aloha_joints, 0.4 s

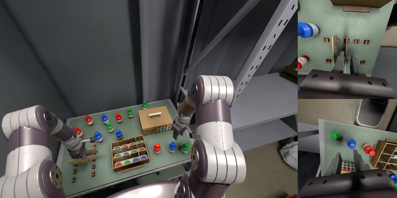R joints 18 14 33 109 0 24 -39, 366 -289 201, 0 0 -100, -36 93 0, 38. L joints 13 34 31 95 1 19 69, 425 272 119, 0 -1 -100, -99 11 0, 22. Torso joints 796. Base. Camera 23 -20 877, 70 -18 -69, -25 -97 0
[0.229, 0.598, 0.535, 1.665, 0.019, 0.339, 1.209, 0.23, 0.317, 0.241, 0.568, 1.910, -0.006, 0.418, -0.682, 0.40, 0.796, 0.000, 0.000, 0.000]

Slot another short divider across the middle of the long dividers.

[0.300, 0.620, 0.520, 1.631, -0.004, 0.362, 1.282, 0.23, 0.317, 0.241, 0.569, 1.910, -0.007, 0.418, -0.681, 0.40, 0.796, 0.000, 0.000, 0.000]
